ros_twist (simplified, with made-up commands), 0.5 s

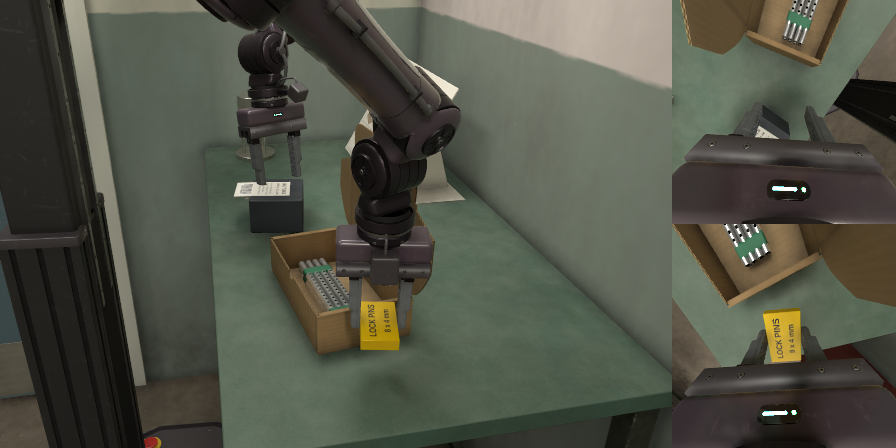R 340 -249 94, -1 5 -100, 99 -13 -1, 46. L 232 141 144, 8 -15 -98, -88 -47 0, 61. Base. Camera 203 -883 532, 12 90 -43, 99 -13 1

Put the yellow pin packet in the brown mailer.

right_twist: {linear: {x: -0.081, y: 0.208, z: 0.014}, angular: {x: -0.03, y: -0.02, z: 0.36}}
right_gripper: {position: 0.044}
left_twist: {linear: {x: 0.000, y: 0.000, z: 0.000}, angular: {x: 0.00, y: 0.00, z: 0.00}}
left_gripper: {position: 0.061}
cmd_vel: {linear: {x: 0.000, y: 0.000}, angular: {z: 0.000}}
